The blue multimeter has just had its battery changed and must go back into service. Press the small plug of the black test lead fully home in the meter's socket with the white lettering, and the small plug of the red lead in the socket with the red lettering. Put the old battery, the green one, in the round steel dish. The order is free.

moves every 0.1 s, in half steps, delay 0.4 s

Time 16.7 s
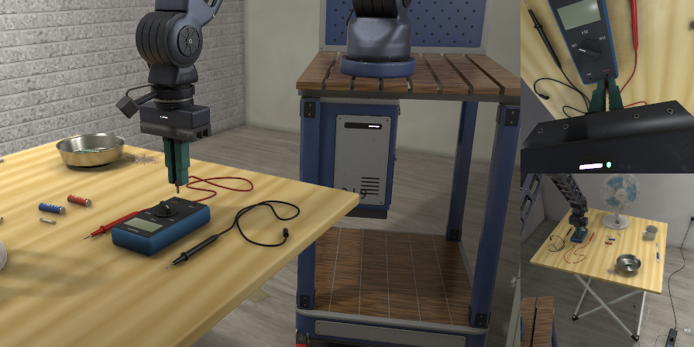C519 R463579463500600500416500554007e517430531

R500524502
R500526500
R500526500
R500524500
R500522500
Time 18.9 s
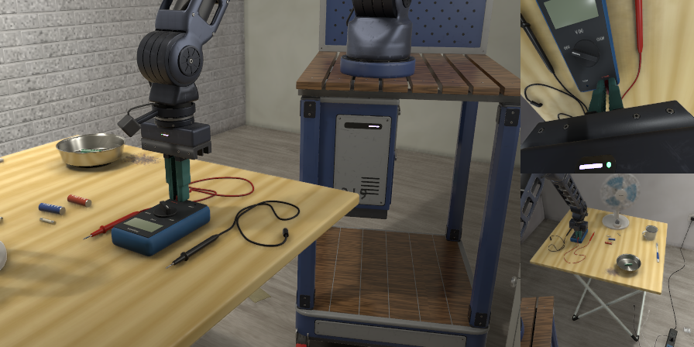C519 R463586463500600500416500554007e515434529

R500496500
R500496500
hold
hold
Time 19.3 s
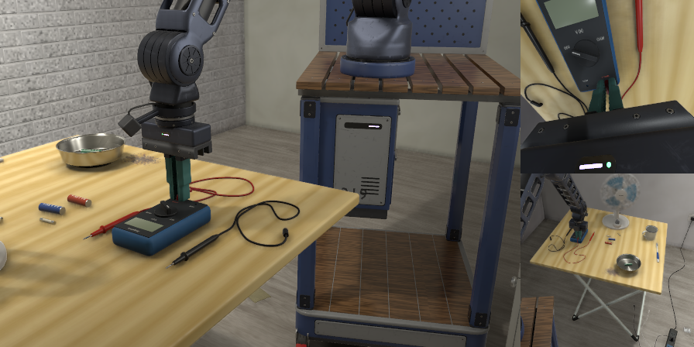C519 R464586463500600500416500554007e515434529

hold
R500500500
R500504500500500502513
hold
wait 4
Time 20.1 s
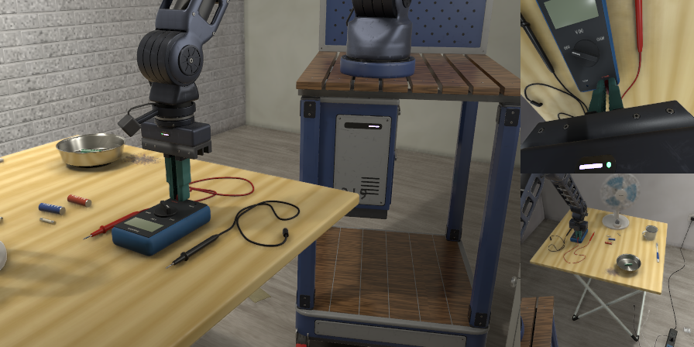C519 R463586463500600500416500554007e516434529

R500494500
R500484500
R502472500500504500500
R504462500500510500500
R510460495500530500500
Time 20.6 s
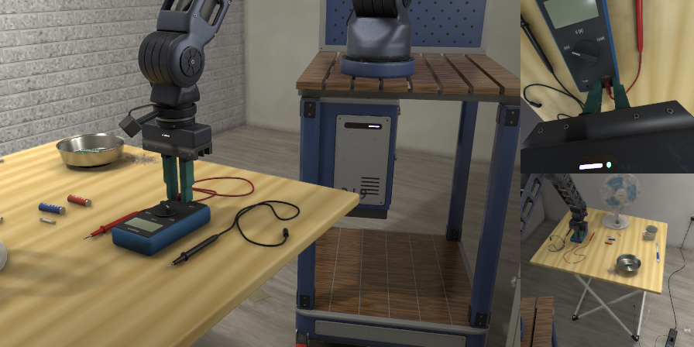C519 R464586463500600500416500554020e516434528

R516462493500554500500
R525470488500572500500
R533474486500580500500
R541478483500582500500
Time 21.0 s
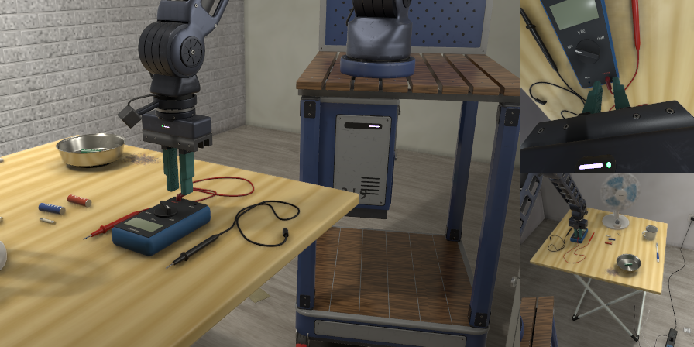C519 R464582463500600500418500557020e517432529

R547484481500584500500
R557490478500584500500
R563494476500584500500
R572496471500584500500
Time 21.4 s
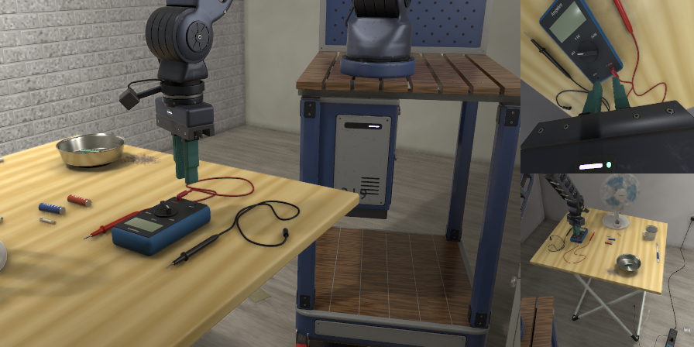C519 R468577461500600500447500585020e525429527

R580498467500584500500
R586500464500584500500
R588502466500584500500
R582502469500584500500
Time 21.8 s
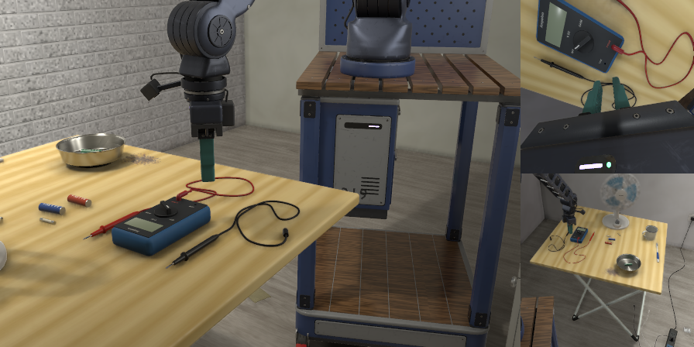C519 R478575458500600500494500600020e537427522

R576504469500584500500
R564506472500584500500
R557512476500584500500
R545516483500584500500
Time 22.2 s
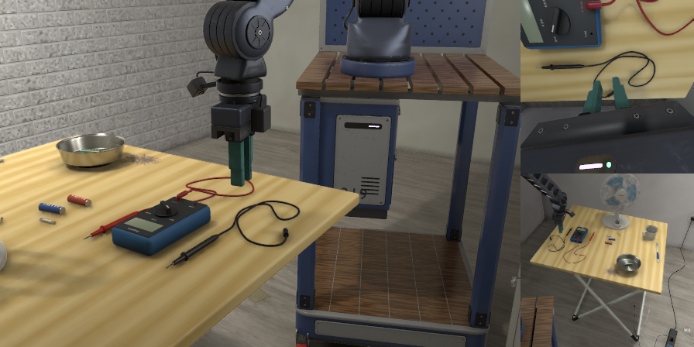C519 R492575452500600500542500591020e553428517

R537522486500584500500
R525526490500584500500
R516532493500580500500
R508530497500562500500
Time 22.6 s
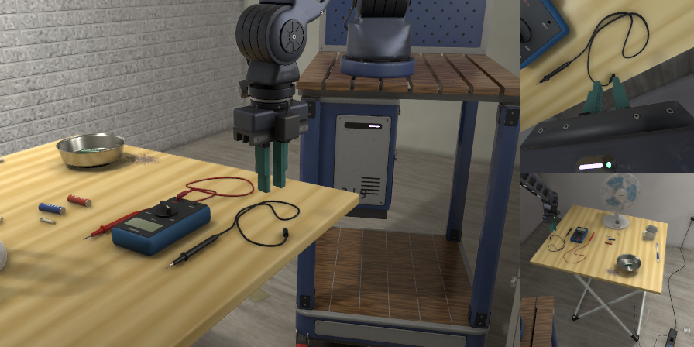C519 R503576448500600500580500559020e567431512

R502526498500540502500
R502516500500520500500
hold
hold
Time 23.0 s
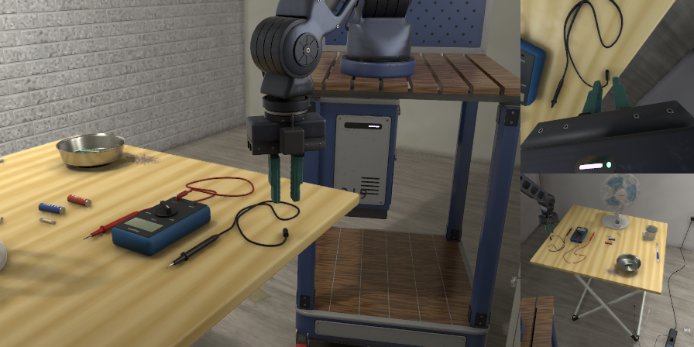C519 R507581446500600500599500515020e576437508

hold
hold
hold
hold
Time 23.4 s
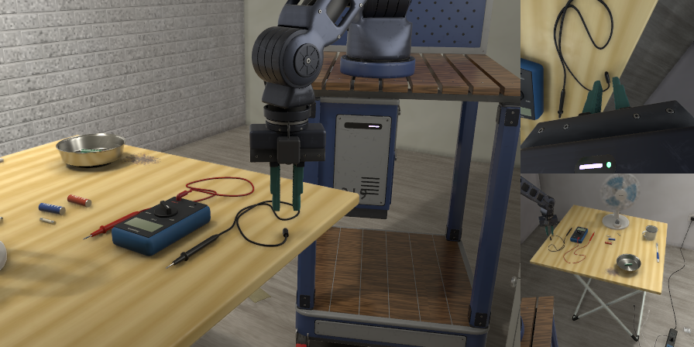C519 R508583446500600500600500502020e578441506

R500510500
R498524498
R498542498
R498550498
R500546498
R500534500
R500518500
hold
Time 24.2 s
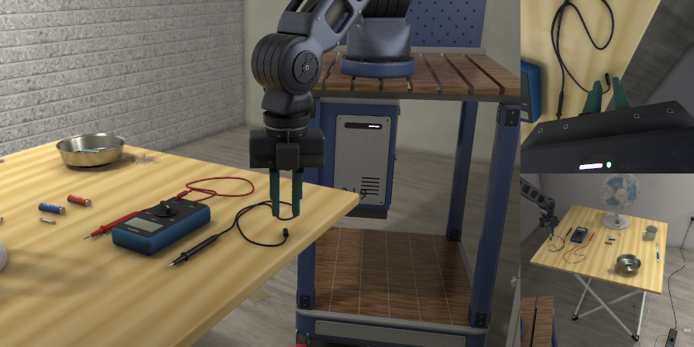C519 R507587446500600500600500502020e577443505

hold
R500500500500502500480
hold
hold
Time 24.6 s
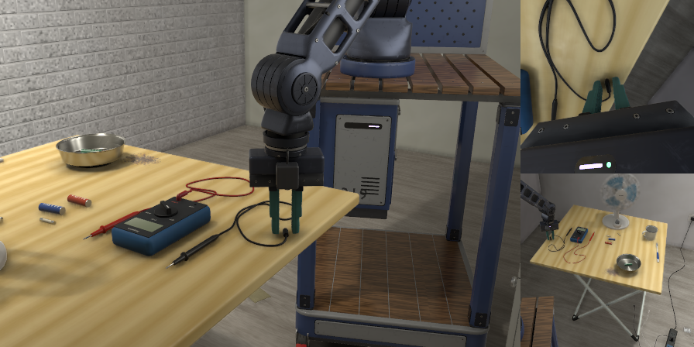C519 R507593446500600500600500502020e576447503

hold
hold
hold
hold
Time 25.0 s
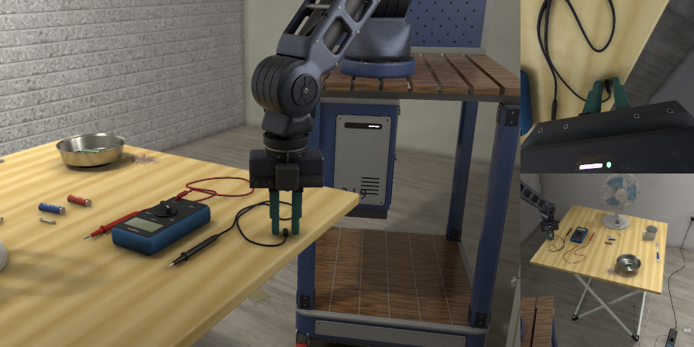C519 R507594446500600500600500501020e576447502

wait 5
R500492500
R500482500
R500466500500496500500
R500452500500490500500
R498446502500468500500
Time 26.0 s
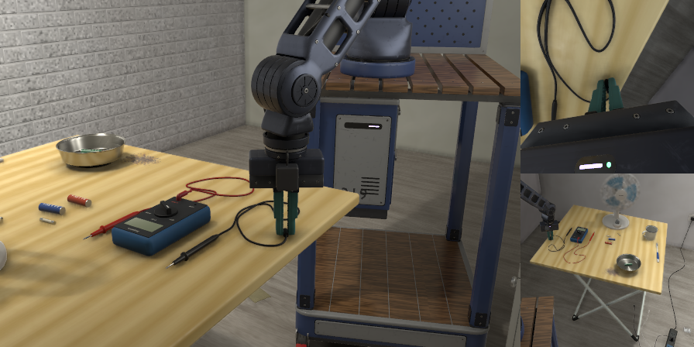C519 R507594446500600500600500501007e576447502

R494446502500446500500
R490450505500428500500
R484452505500420500500
R482458507500416500500
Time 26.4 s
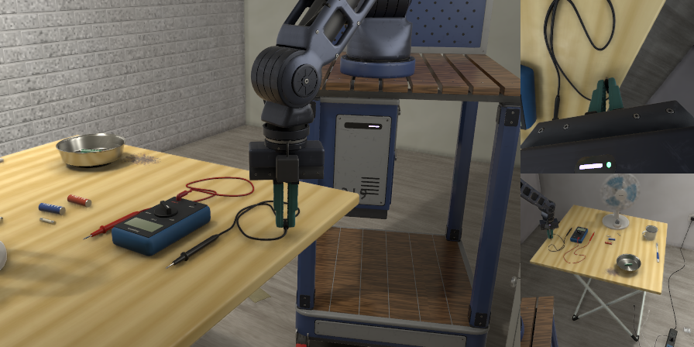C519 R507589446500600500600500503007e577444504

R476462508500416500500
R471468510500416500500
R465474512500416500500
R459480515500416500500
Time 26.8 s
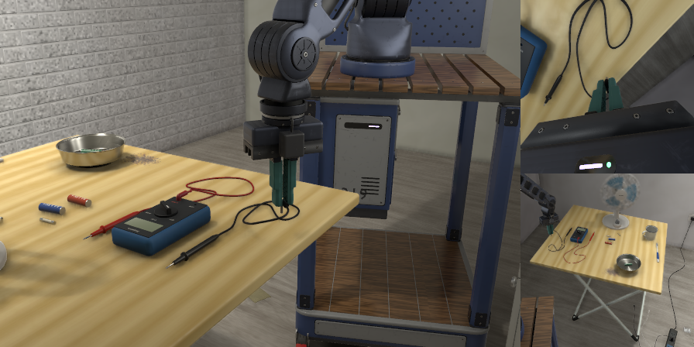C519 R506581446500600500595500532007e573436509

R455486517500416500500
R447490520500418500500
R441494522500416500500
R430498527500416500500
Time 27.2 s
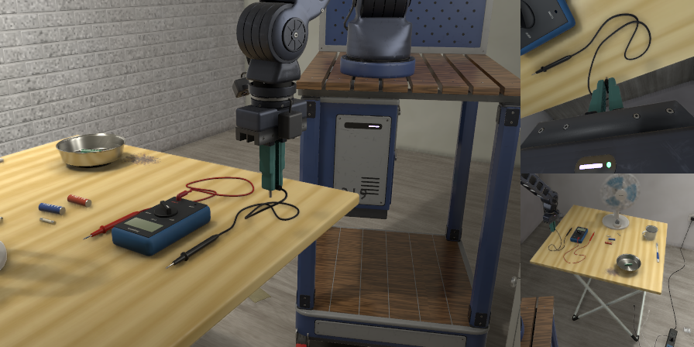C519 R501575448500600500563500578007e564430514

R422500529500416500500
R418502531500416498500
R424504529500416498500
R433508524500416500500
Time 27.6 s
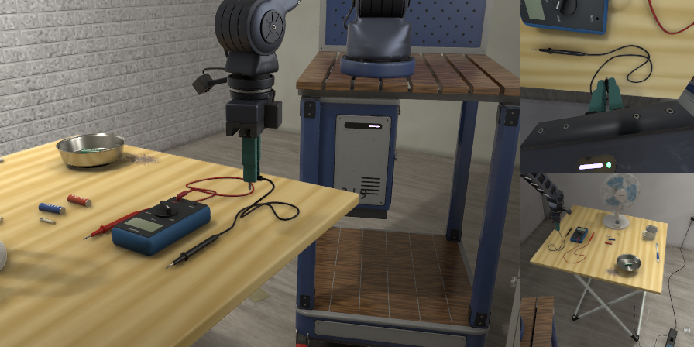C519 R493573451500600500519500598007e552427518

R447512520500416500500
R461518515500416500500
R473522510500420500500
R486524505500438500500
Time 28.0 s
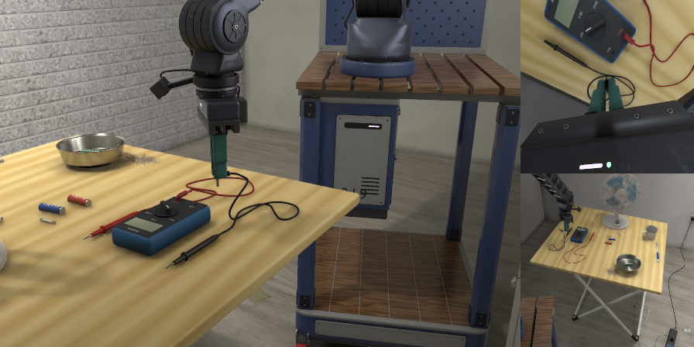C519 R479573456500600500469500595007e537426524

R494522502500458500500
R498516500
hold
hold
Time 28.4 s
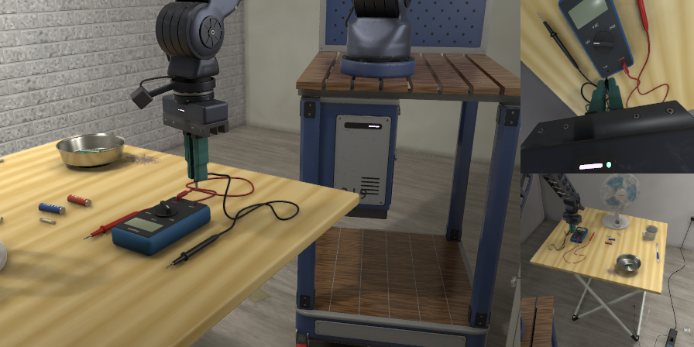C519 R472576459500600500428500569007e525428528

hold
hold
hold
hold
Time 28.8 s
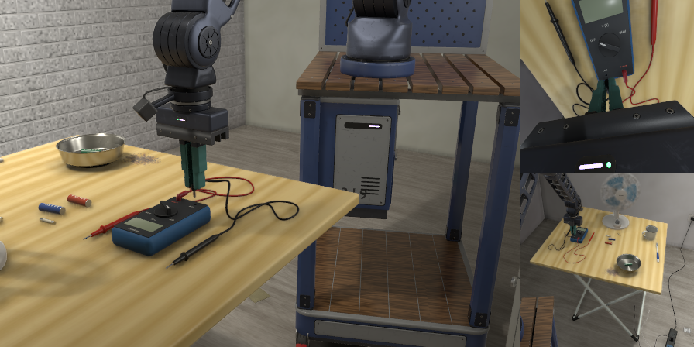C519 R471579459500600500416500555007e522430529

R502504502
R502508502
R502516502
R502522500
R500526500
R500526500
R500524500
R500522500
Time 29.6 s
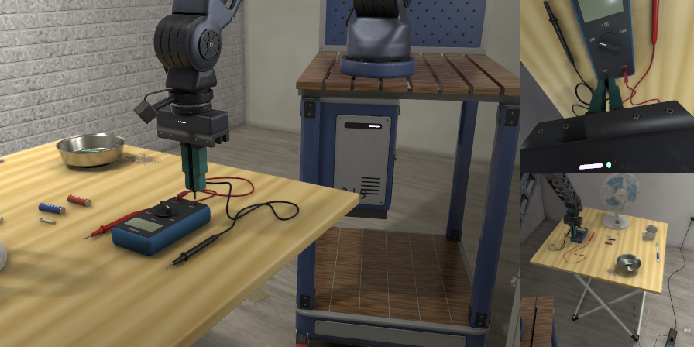C519 R471580459500600500416500555007e521430528

R500520500
R500520500
R500526500500498500500
R500530500
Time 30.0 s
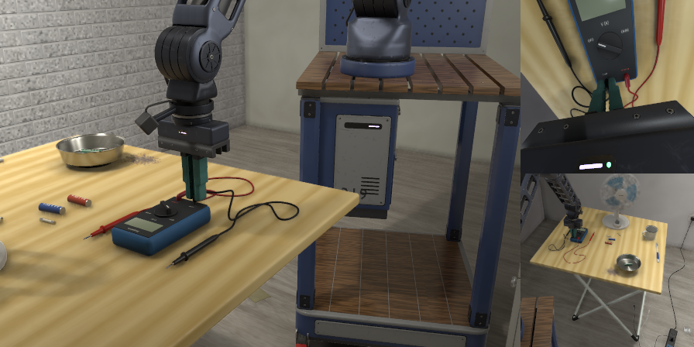C519 R471584459500600500416500555007e520433527

R500532500
hold
hold
hold
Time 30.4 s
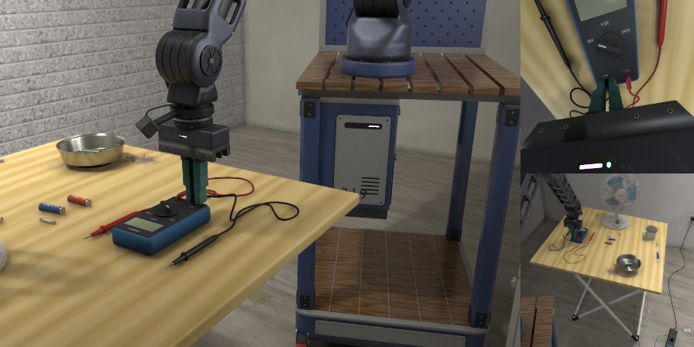C519 R471585459500600500416500555007e520434526

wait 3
R500514500
R500502500
R500496500
R500494500
hold
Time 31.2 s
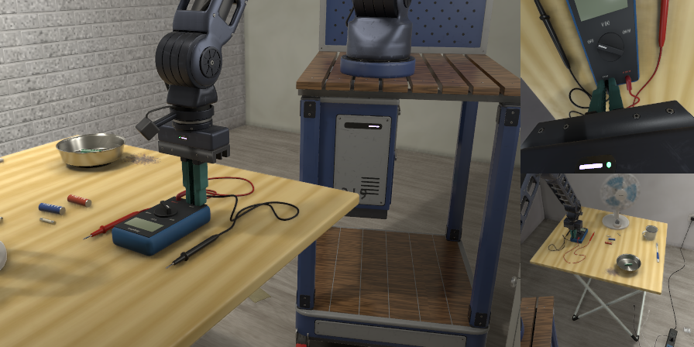C519 R471586459500600500416500554007e520434526

hold
R500496500
hold
hold
R500500500
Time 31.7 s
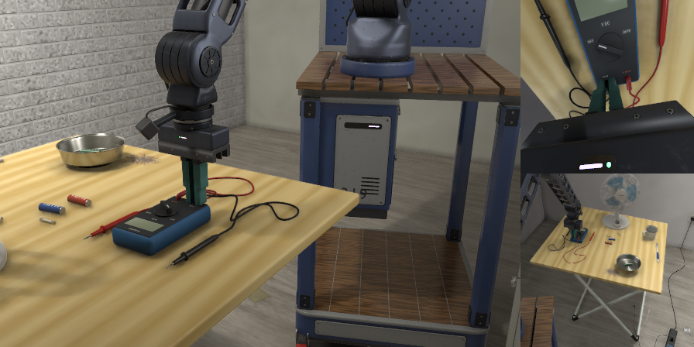C519 R471586459500600500416500554007e520434526

R500504500498500500513
hold
hold
hold
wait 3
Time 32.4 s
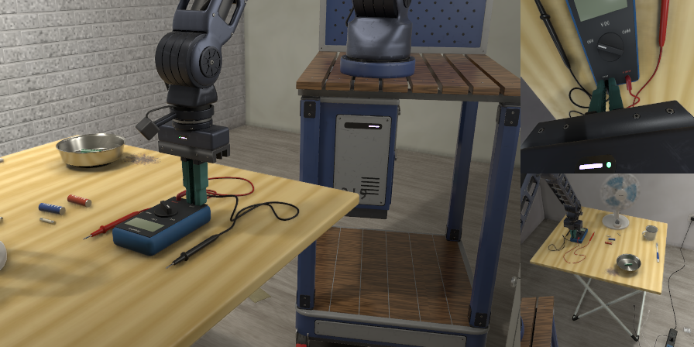C519 R471586459500600500416500554007e520434526

hold
R500486500
R500470500
R502446502
R502432504500500500511
R507426508
R509428513502500500524
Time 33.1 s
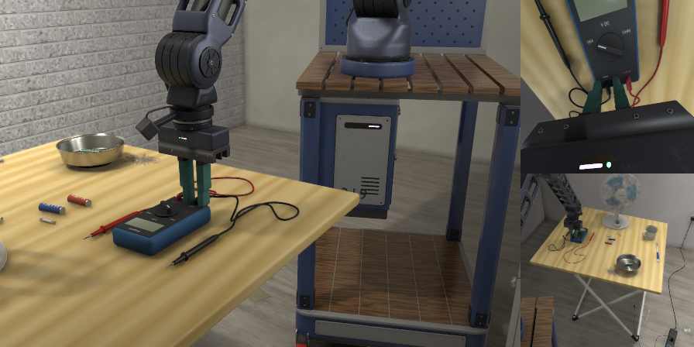C519 R471586459500600500416501554020e520434527

R513434519
R516436523500500500513
R518440529
R522442535500500500513
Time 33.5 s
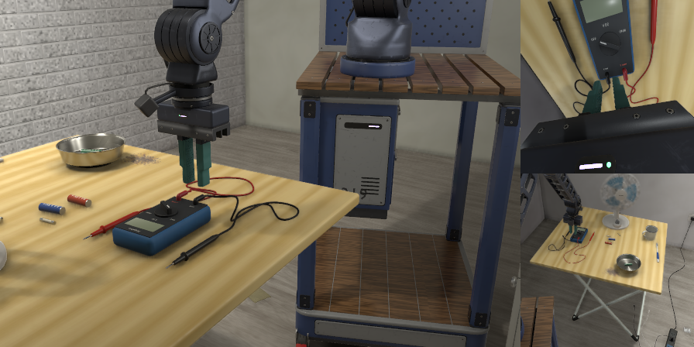C519 R471576459500600499416501554026e522427530

R522452533
R520462529
R513478517
hold
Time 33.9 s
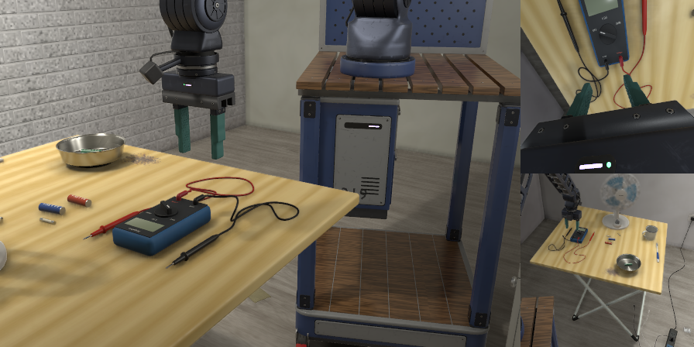C519 R474565463500600500416500554057e526419536

hold
hold
hold
hold
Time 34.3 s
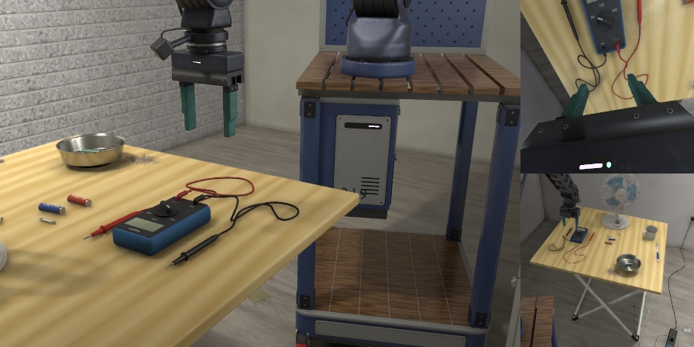C519 R477558468500600500416500554070e530412541

hold
hold
hold
hold
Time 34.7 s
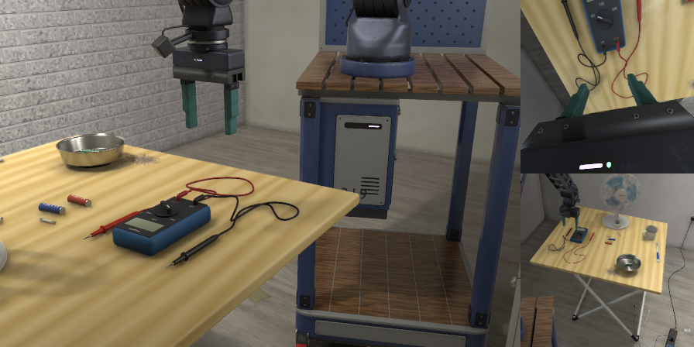C519 R477557468500600500416500554070e530412541

hold
hold
hold
hold
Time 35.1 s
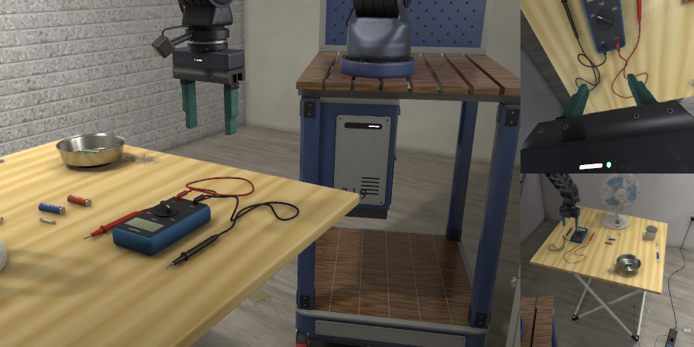C519 R477558468500600500416500554070e530412541

done
